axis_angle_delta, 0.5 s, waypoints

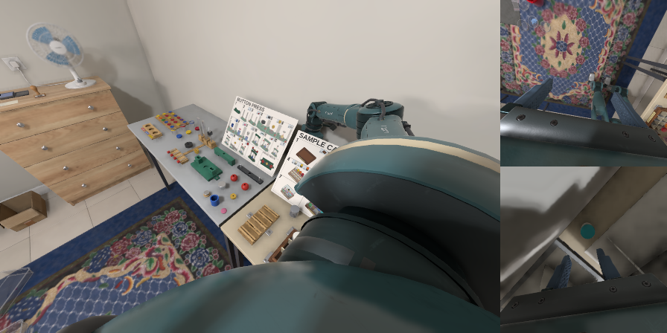R 349 -705 907, -1 0 -100, -85 53 1, 48. L 373 338 1128, 0 0 -100, 0 -100 0, 110. Base. Head -45 43. Camera 88 -59 1404, 52 -52 -68, -71 -71 0

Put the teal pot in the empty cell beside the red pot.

right position: -2.5 -0.3 -5.6; rotation: -0.62 -0.31 0.72 0.1
left position: 0.0 0.0 0.0
base: 0.0 0.0 0.0
